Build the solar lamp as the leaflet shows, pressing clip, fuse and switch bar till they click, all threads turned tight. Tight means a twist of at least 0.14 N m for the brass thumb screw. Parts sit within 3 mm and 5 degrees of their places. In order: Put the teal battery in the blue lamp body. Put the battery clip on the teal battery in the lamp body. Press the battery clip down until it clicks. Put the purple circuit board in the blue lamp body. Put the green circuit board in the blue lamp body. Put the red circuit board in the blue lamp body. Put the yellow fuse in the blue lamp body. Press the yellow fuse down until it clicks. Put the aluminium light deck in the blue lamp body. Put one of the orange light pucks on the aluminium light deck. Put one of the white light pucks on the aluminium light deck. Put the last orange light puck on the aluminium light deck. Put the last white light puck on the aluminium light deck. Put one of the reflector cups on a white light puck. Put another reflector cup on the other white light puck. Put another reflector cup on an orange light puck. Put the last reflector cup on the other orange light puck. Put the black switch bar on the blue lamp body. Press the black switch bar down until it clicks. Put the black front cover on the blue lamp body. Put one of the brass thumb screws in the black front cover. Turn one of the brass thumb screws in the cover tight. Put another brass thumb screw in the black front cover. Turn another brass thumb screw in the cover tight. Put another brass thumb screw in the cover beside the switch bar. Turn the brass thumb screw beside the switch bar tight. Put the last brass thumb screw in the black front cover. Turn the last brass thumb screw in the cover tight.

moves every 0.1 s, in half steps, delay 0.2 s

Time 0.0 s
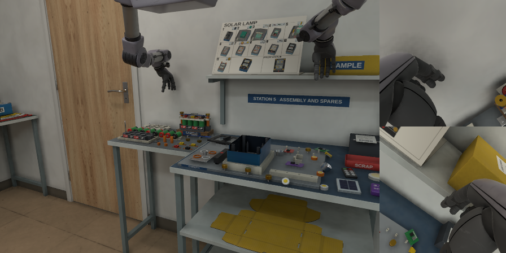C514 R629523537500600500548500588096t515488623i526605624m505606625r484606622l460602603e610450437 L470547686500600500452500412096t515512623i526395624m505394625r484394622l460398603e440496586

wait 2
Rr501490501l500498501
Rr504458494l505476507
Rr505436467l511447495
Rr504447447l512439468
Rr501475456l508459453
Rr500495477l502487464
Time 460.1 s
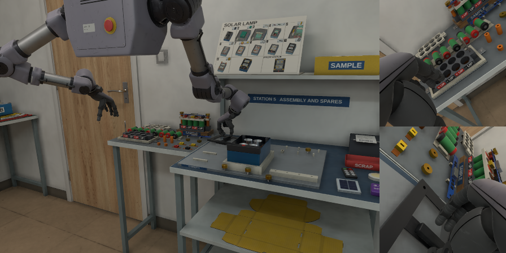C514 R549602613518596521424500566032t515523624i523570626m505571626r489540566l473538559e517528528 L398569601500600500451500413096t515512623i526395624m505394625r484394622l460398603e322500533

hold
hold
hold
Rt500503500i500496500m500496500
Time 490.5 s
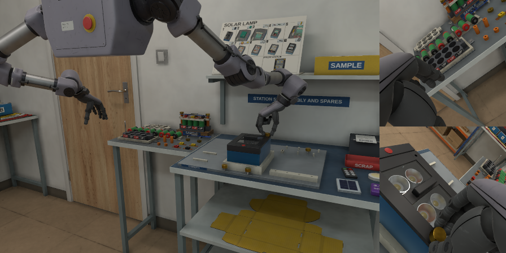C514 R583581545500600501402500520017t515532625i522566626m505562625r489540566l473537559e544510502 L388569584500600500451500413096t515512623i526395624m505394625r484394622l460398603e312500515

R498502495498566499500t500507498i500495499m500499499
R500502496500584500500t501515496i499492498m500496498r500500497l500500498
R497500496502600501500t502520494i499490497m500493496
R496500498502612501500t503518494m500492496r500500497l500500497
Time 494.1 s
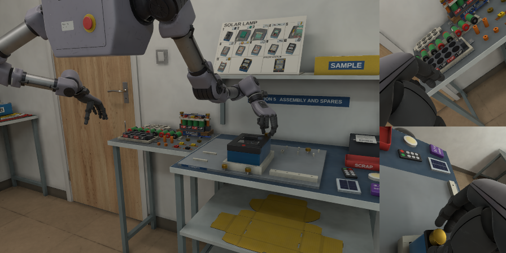C514 R583581545500600500545500410028t515525625i522568625m505568625r489540566l473537559e517527508 L388569583500600500451500413096t515512623i526395624m505394625r484394622l460398603e312500516

R496504498500402500500
R495504496500386500500
R497500496500384500500
R501498498501384498500
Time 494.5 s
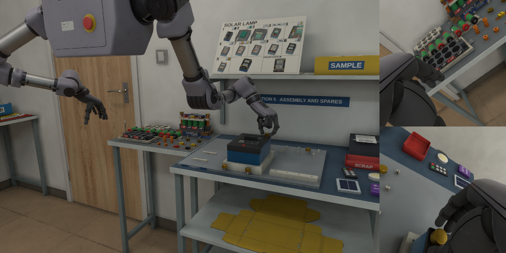C514 R582582545499600500586501449028t515525625i522568625m505568625r489540566l473537559e509537495 L388569583500600500451500413096t515512623i526395624m505394625r484394622l460398603e312500516

R501500498501386498500
R499500497500384500500
R501498498502386501500
R503498499502386501500
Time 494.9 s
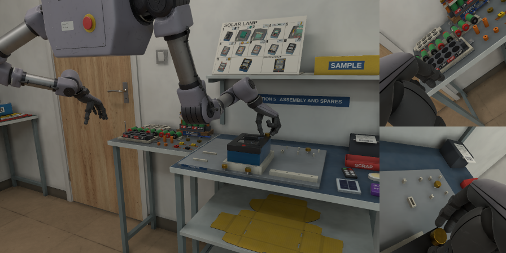C514 R582582545500600499596501528028t515525625i522568625m505568625r489540566l473537559e507543475 L388569583500600500451500413096t515512623i526395624m505394625r484394622l460398603e312499516

R501498498502384501500
R501498498502384501500
R501498498504386502500
R503500499503386504500
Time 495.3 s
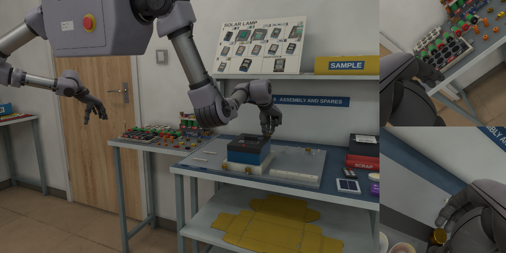C514 R582582544501600498546501589028t515525625i522568625m505568625r489540566l473537559e521540461 L388569583500600500451500413096t515512623i526395624m505394625r484394622l460398603e312499516

R502498501501386503500
R504496502501386503500
R504496502501382503500
R504498502501384503500
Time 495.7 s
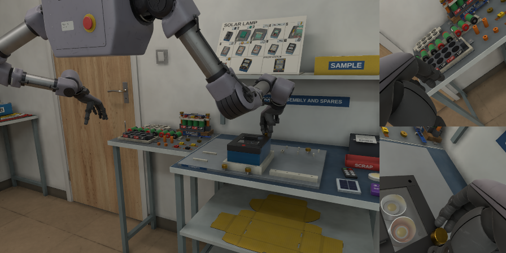C514 R583582544501600499468501595028t515525625i522568625m505568625r489540566l473537559e536531465 L388569583500600500451500413096t515512623i526395624m505394625r484394622l460398603e312500516

R501498503501390503500t500504500i500497500m500498501
R499498502499400502500t500506500i500495500m500496501
R499496502497412501500t500506500m500495500
R497496501497436501500t500505500i500499500m500494500
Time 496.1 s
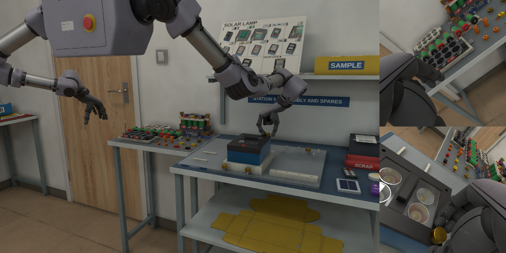C514 R583582544501600501411500546023t515528625i522566625m505567626r489540566l473537559e543519490 L388569584500600500451500413096t515512623i526395624m505394625r484394622l460398603e312500515

R497496501499468502500t500505500m500494500
R499500497497512501500t500500499m500495500
R499500497497550501500t500502499i500498499m500499499
R498502495498576499500t501509498i500495499m500497498r500500499l500500499
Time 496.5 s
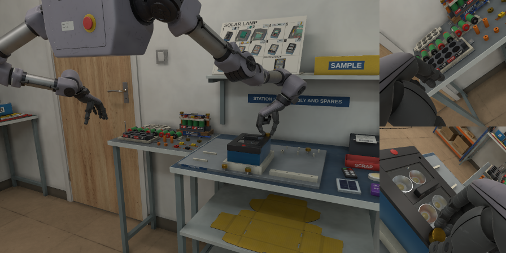C514 R583581545500600500403500523017t515531625i522565626m505561626r489540566l473537559e544511500 L388569584500600500451500413096t515512623i526395624m505394625r484394622l460398603e312500515

R498500495500592500500t502516496i499492498m500494497r500500497l500500497
R497500496502606501500t503518494i499491498m500491496
R496500498502612501500r500500497
R496500500502616501500i499490497m500490496r500500497l500500498
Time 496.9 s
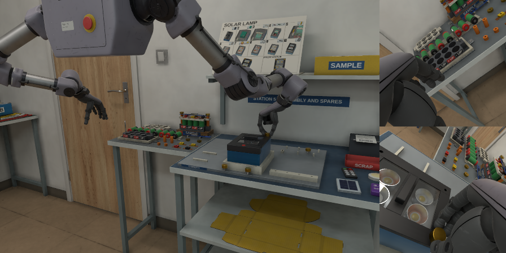C514 R583581544501600499434502575014t514534624i522564625m505561626r489540564l473538557e541526477 L388569584500600500451500413096t515512623i526395624m505394625r484394622l460398603e312499516

R496500500504616502500l500500498
R496500500504618502500r500500497l500500498
R495500502503616499500r500500497l500500498
R496498503501616498500
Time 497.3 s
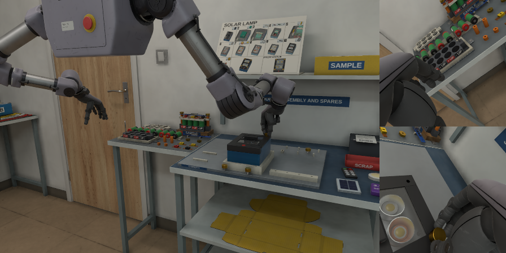C514 R583582544500600499509501600014t514533624i522563625m505561625r489540561l473537555e530535459 L388569583500600500451500413096t515512623i526395624m505394625r484394622l460398603e312500516

R496498503501616498500r500501497l500501498
R498498504500616500500
R498498504500618500500
R498498504501616498500r500501499l500501499
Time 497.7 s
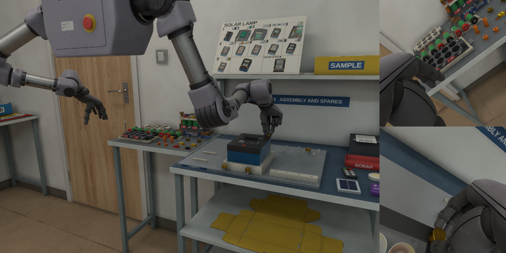C514 R583582544499600500579501562014t514533624i522563625m505560625r488541557l473538553e513543466 L388569583500600500451500413096t515512623i526395624m505394625r484394622l460398603e312500515

R500498504499618497500
R500498504498618499500
R502498505500614500500m500492496r500501499l500501499
R502498505500616500500
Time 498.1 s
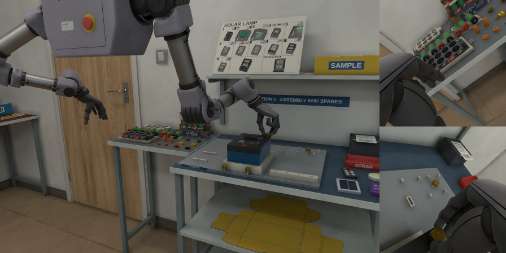C514 R582582544499600500599501486014t515533624i522563625m505560625r488542556l472539552e506541485 L388569583500600500451500413096t515512623i526395624m505394625r484394622l460398603e312500515

R503498504498618499500
R503498504498618499500t503515496i499493498m500493497
R503498504498616499500t501506498i500497499m500497499
R504498502500612500500t501500500i500501500m500499500
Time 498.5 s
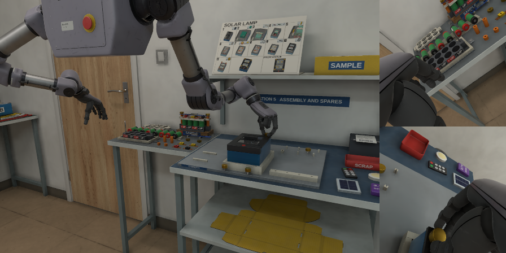C514 R582582545500600501557501418014t514533624i522563625m505560625r488543555l472540551e514530504 L388569583500600500451500413096t515512623i526395624m505394625r484394622l460398603e312500515

R502496501500578500500t500499500m500501500
Ri500501500
R500500500499474502500t500499500i500501500m500500499
R500502500499422502500t501498500i500502500m500501499
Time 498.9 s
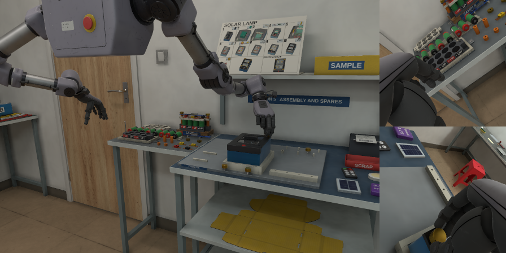C514 R583581545501600500507500400017t514531624i522565625m505562626r488543555l472540551e524517515 L388569584500600500451500413096t515512623i526395624m505394625r484394622l460398603e312500515

R498502499500392500500t501495500i500505500m500505499r500499502l500499502
R496500498501384498500i500503500m500506499r500499505l500499504
R498500499501384498500m500505500r500499505l501498505
R498500499501386498500m500502500r500499505l500498505
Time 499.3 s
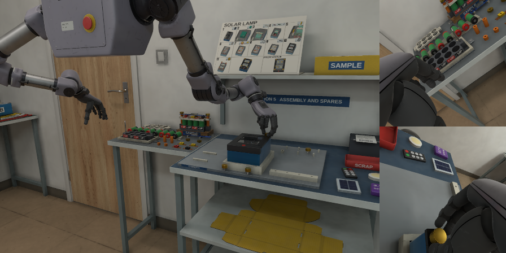C514 R583581545499600501566501425025t515527624i522568625m505567625r488542557l473539553e513532502 L388569583500600500451500413096t515512623i526395624m505394625r484394622l460398603e312500516

R499500497501384498500m500499501r500499505l500499504
R501500498501384498500r500499505l500500503
R501500498501384498500
R501500498500384500500l500500501
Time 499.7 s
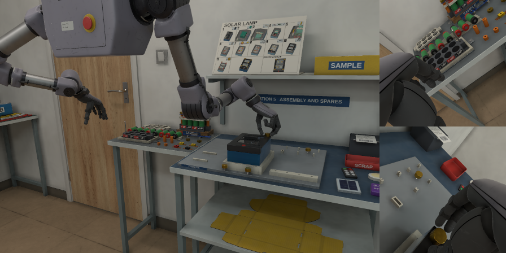C514 R582582545499600500600500496027t515526624i522568625m505568625r489540564l473538558e506542483 L388569583500600500451500413096t515512623i526395624m505394625r484394622l460398603e312499516

R501500498502384501500r500500501
R501500498502386501500
R500498500502386501500
R500500500502388501500
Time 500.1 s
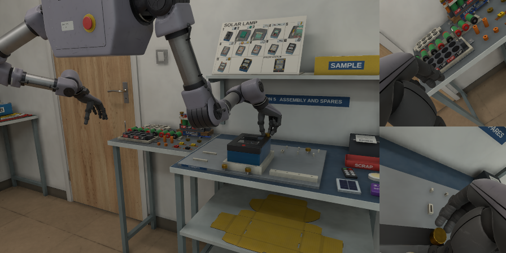C514 R582582544500600499572501570027t515526624i522568625m505568626r489540566l473538559e514543465 L388569583500600500451500413096t515512623i526395624m505394625r484394622l460398603e312499516

R502498501504422502500
R502498501503464504500
hold
hold
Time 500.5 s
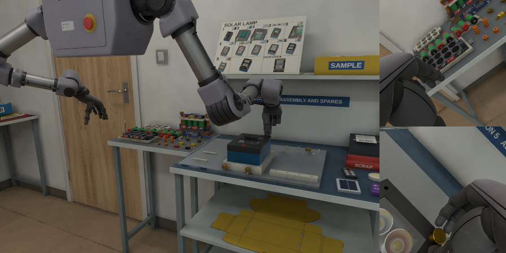C514 R583581544501600500524500597027t515526624i522568625m505568626r489540566l473538559e526538459 L389569583500600500451500413096t515512623i526395624m505394625r484394622l460398603e312500516

hold
hold
hold
R501502498
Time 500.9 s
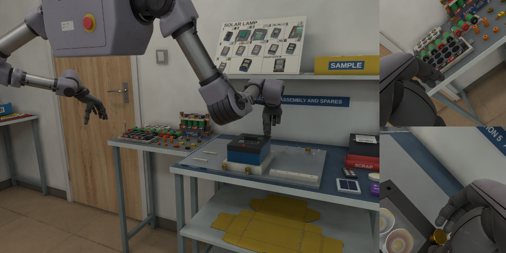C514 R582581544500600500524500597027t515526624i522568625m505568626r489540566l473538559e527537459 L388569583500600500451500413096t515512623i526395624m505394625r484394622l460398603e312500516

hold
hold
hold
R500502500500454500500
R501502498500410500500
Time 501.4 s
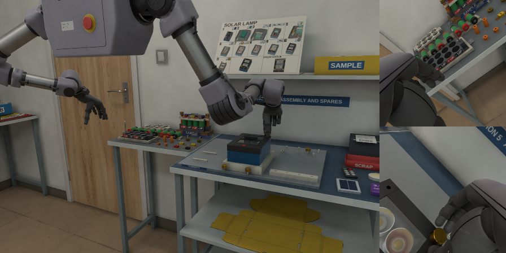C514 R583582544500600500524500597027t515526624i522568625m505568626r489540566l473538559e527537458 L388569583500600500451500413096t515512623i526395624m505394625r484394622l460398603e312500516

R507496499500388500500
R504498502500386500500
R501498503502384501500
R501498503502386501500t500501500i500498500m500498500
